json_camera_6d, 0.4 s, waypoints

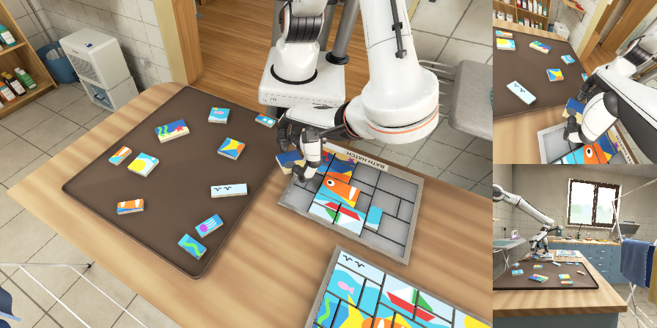R 100 -5 618, -17 66 73, -32 -74 59, 28, tips 24 33 155, 24 100 157, 9 64 89, -15 61 80, -31 59 73. Base. Camera 526, 0 -63 -78
{"arm": {"position": [0.100, -0.005, 0.618], "rotation": [-0.931, 0.138, -0.339, -0.325, -0.738, 0.592], "gripper": 0.028, "thumb": [0.024, 0.033, 0.155], "index": [0.024, 0.100, 0.157], "middle": [0.009, 0.064, 0.089], "ring": [-0.015, 0.061, 0.080], "little": [-0.031, 0.059, 0.073]}, "base": [0.000, 0.000, 0.000]}

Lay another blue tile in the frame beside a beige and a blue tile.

{"arm": {"position": [0.147, -0.003, 0.616], "rotation": [-0.632, 0.477, -0.611, -0.766, -0.504, 0.400], "gripper": 0.012, "thumb": [0.025, 0.046, 0.151], "index": [0.025, 0.088, 0.153], "middle": [0.009, 0.064, 0.089], "ring": [-0.015, 0.062, 0.079], "little": [-0.031, 0.059, 0.073]}, "base": [0.000, 0.000, 0.000]}
